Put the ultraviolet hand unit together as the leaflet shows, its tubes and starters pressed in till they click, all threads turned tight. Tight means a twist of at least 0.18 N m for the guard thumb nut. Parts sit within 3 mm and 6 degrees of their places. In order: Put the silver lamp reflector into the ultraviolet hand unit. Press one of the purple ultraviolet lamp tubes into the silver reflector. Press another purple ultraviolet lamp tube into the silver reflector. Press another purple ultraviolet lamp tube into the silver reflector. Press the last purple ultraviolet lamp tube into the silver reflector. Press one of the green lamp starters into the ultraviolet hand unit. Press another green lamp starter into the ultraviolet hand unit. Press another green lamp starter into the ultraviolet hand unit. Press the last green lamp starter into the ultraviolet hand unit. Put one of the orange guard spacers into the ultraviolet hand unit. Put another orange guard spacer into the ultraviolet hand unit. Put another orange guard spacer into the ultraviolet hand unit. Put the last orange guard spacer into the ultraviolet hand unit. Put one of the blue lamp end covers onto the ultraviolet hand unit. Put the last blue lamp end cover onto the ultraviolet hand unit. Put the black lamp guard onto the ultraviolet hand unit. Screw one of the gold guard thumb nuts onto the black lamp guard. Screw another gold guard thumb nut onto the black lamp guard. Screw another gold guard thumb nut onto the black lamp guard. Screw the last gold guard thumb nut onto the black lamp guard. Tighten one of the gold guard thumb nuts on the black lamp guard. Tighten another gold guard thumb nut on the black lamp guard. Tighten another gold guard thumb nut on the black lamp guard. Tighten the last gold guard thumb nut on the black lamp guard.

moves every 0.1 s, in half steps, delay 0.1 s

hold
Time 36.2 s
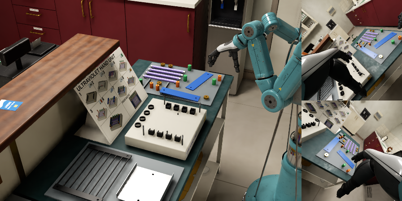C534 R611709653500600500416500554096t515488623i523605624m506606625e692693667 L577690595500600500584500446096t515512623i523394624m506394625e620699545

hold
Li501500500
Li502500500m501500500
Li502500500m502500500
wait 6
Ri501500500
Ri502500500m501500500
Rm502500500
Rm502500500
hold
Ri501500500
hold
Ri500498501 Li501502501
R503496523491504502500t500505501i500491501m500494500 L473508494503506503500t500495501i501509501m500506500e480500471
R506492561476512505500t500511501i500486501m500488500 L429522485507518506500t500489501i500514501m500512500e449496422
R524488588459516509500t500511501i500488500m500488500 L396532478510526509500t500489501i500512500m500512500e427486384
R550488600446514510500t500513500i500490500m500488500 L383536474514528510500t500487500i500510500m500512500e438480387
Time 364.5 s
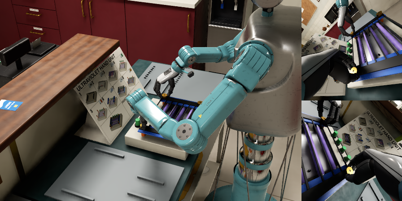C534 R514737614500600501400500492018t514532624i524565625m506565624e599702654 L489737556499600499498499400020t517469624i524436625m506434624e528687475

R499500498500588500500t504526490m500489496 L498502501500590498500t502471488i498514495m500513495
R499500498500606502500t506523491i498488496m500490496 L498500501500606498500t500474489
R500500500500592502500t509520493i499491497m500491497 L500500500500594498500t495477491i498513496m500509497
R502498500502552500500t511517495i499494498m499492497 L502498500500554500500t491481493i498511497m500507498
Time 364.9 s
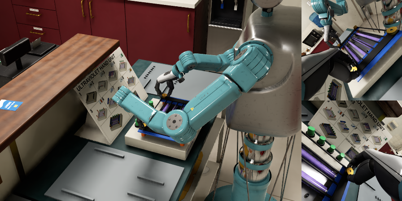C534 R514737614500600499413500550016t507533623i524563625m507566625e597708640 L488737557500600500442500419015t525466623i524436625m506437624e521685486

R501498502502518500500t513514497i499496499m499493498 L504498499498520500500t489483494i499510497m500504498
R500500502500504500500t513512497m499494498 L502500499t487487496i499508498m501503499
Rt512511498i498496499 Lt487490497m501503499
R500500500t509509498i498497499m500495498 Lt487492497i499505498m501503499
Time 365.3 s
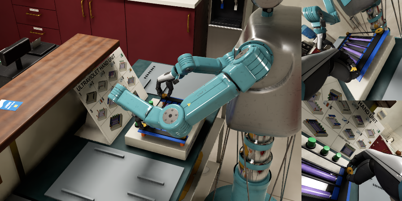C534 R514737614500600500422500562018t510532624i525564625m506566625e595709634 L489737556500600500430500429015t523466623i524437625m505436624e518684492

Rt500504499i499499499m500498499 L500500502t488493497i499504499m501502499
R500498500500496500500t495500499i501500500m501500500 Lt489494497i499503499
R500498502500464500500t496499499i500501500m500501500e509492539 Lt489492497i499504499
R500498502500426500500t497498500i500501500m500501500 Lt488489496i499505498m501505498
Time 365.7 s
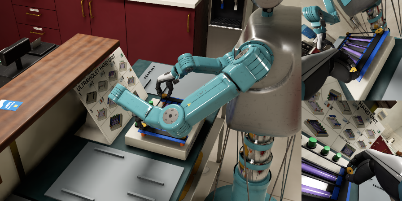C534 R514737614500600500419500559020t511531624i525565625m506567625e595709634 L489737556500600500430500428016t521467623i524437625m506434624e518684492

R500500502500400500500t498498500i500502500m500502500 Lt489486495i499506498m500508497
R500502502500394500500t506499501i499499500m500499500 Lt490486495m500509497
R500502500498426500500t506502500i499500500m500499500 Lt491485494i500504499
R500500500498472500500t506514497i498494499m500494498 Lm500509497
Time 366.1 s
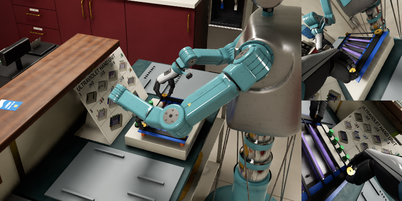C534 R514737614500600501400500497023t512528624i524566625m506568625e599704650 L489737556501600499430500429014t519466623i523440624m506434624e518684492

R500500498498528500500t504524492i498489497m500490496 Lt490485494
R498500500500576500500t503523492i498489497m500489496e491528440 Lt490486495
R498500500500600500500i498488496
R498500501500604500500t507522492i498488496m499489496 Lt490487495i499502500
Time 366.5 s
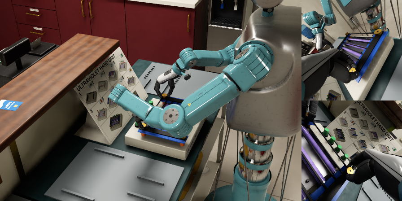C534 R514737614500600500403500524017t511533623i524565625m507566624e599705648 L489737556501600499430500429014t519466623i524440624m506434624e518684492

R500500502500574500500t509520493i498490497
R500500502502534500500t512518495i498492498m499490497 Lt490489496i500501500m500508497
Rt514516495i498494498m499491496
Rt514514496m500492497 Lt491490496m500507497
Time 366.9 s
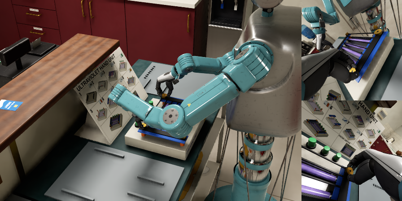C534 R514737614500600500422500562016t507533623i524563625m506566625e595708634 L489737556501600499430500429015t519466623i524440624m507434625e518684492

R500500500t514512497i498495499m500494498 Lt491491497i500500499m500507498
Rt508507499i499496499m500497499 Lt494494498i499500500m500504499
Rt501501500i500499500m500499500 Lt499499500i500500501m500501500
R498500500t499500500i500500499m500501500 Lt500501500i500500501m500499500
Rt499499500i500501500m500502500 Lt499501500i500499500m500498500
Rt500498500i500502500m500502500 Lt498502500i500498500m500498500
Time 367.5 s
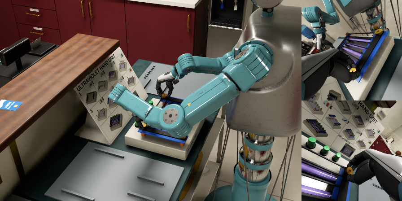C534 R514737614500600500422500562019t507532623i525565625m506566625e595708634 L489737556501600499430500429017t521468624i524439625m507433625e518684492

Rt501497500i500502500m500503500 Lt497502500i500497500m500497500
Rt501496500i499503500m500503500 Lt497503500i500497500m500498500
Rt501498500m500501500 Li500497499m500501499
Rt503496500i499501500 Lt497501500m500502500
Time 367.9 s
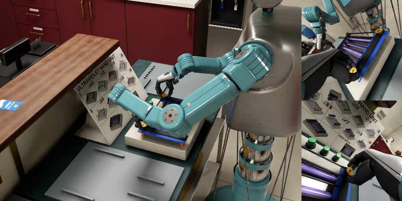C534 R514737614500600500422500562024t507529623i525568625m506570625e595708634 L489737556500600500430500429023t520471624i524436625m507430625e518684492

Rt505497501m500499500 Lt498500499i500500499
R500492500t506497501 L500492500i500501500
R500470500 L500470500
R503452503500496500500t503495500i500505500m500504500 L499452496500494500500t499506501i500494501m500495500
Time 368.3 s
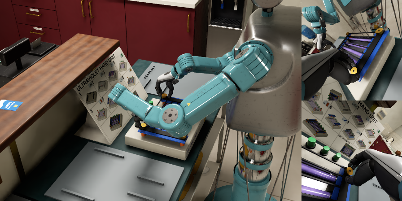C534 R514737614500600500422500562029t512525624i524569625m506569625e595708634 L489736557500600500430500429024t518472623i524434624m507432625e518684492

R509452512500484500500t502489500i500510500m500510500 L500454484500484500500t499512501i500487501m500489500
R521464525500466500500e520492556 L498464465500466500500t498512501
R536472546500444500500i500506500e548488592 L495474441500442500500i500492500
R550476559500426500500e569478615 L493478426500424500500t499504500
